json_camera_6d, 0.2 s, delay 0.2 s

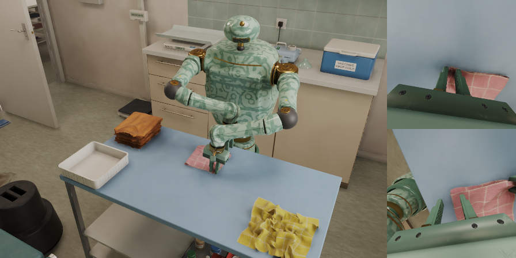R 174 94 1672, 2 85 52, -49 46 -74, 40. L 95 191 1570, -6 82 57, -88 -32 36, 18. Base. Camera 1001, -2 -85 -52
{"right": {"position": [0.174, 0.094, 1.672], "rotation": [0.873, 0.240, -0.425, -0.487, 0.465, -0.739], "gripper": 0.040}, "left": {"position": [0.095, 0.191, 1.570], "rotation": [-0.480, 0.471, -0.740, -0.875, -0.319, 0.364], "gripper": 0.018}, "base": [0.000, 0.000, 0.000]}

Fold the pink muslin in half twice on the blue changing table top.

{"right": {"position": [0.174, 0.094, 1.672], "rotation": [0.873, 0.239, -0.425, -0.487, 0.466, -0.739], "gripper": 0.040}, "left": {"position": [0.093, 0.193, 1.573], "rotation": [-0.483, 0.471, -0.738, -0.870, -0.352, 0.345], "gripper": 0.011}, "base": [0.000, 0.000, 0.000]}
